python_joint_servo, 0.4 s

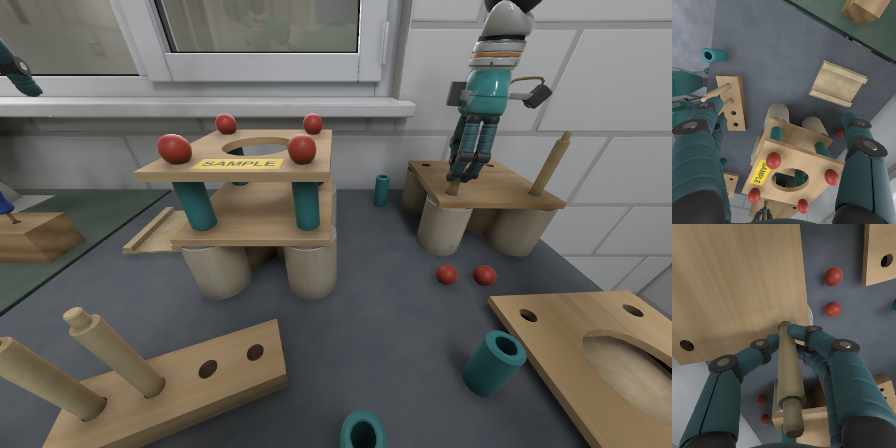R joints 85 49 -71 71 88 -85 -131, 571 -210 158, -1 1 -100, -99 16 1, 5, tips 0 -11 145, 12 11 145, -12 10 145. L joints 110 88 -94 109 -72 83 61, 428 332 293, 0 0 -100, 94 34 0, 126, tips 0 75 146, 12 -74 147, -12 -74 147. Torso joints 473. Base. Head 0 34. Camera 196 1 303, 83 0 -56, 0 -100 0
right.servo_j([1.488, 0.853, -1.241, 1.242, 1.540, -1.484, -2.289])
right.gripper.move(0.005)
right.move_thumb(0.000, -0.011, 0.145)
right.move_index(0.012, 0.011, 0.145)
right.move_middle(-0.012, 0.010, 0.145)
left.servo_j([1.927, 1.538, -1.648, 1.897, -1.262, 1.444, 1.059])
left.gripper.move(0.126)
left.move_thumb(0.000, 0.075, 0.146)
left.move_index(0.012, -0.074, 0.147)
left.move_middle(-0.012, -0.074, 0.147)
torso.move(0.473)
base.move(0.000, 0.000, 0.000)
head.move(0.003, 0.601)

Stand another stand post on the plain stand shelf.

right.servo_j([1.468, 0.850, -1.246, 1.244, 1.526, -1.461, -2.289])
right.gripper.move(0.000)
right.move_thumb(0.000, 0.005, 0.136)
right.move_index(0.012, -0.002, 0.140)
right.move_middle(-0.012, -0.001, 0.141)
left.servo_j([1.932, 1.539, -1.645, 1.897, -1.261, 1.447, 1.060])
